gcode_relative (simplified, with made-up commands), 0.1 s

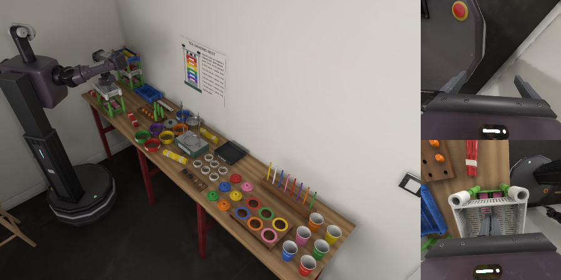R 377 -252 964, 0 0 -100, -81 59 0, 2. L 74 293 393, 0 0 -100, 0 100 0, 110. Base. Camera -1234 -1417 2101, 73 18 -66, 24 -97 0

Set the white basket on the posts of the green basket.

T1 G91 G1 X0.4 Y-0.3 Z-3.5 A0.0 B0.1 C-0.3 S0.0
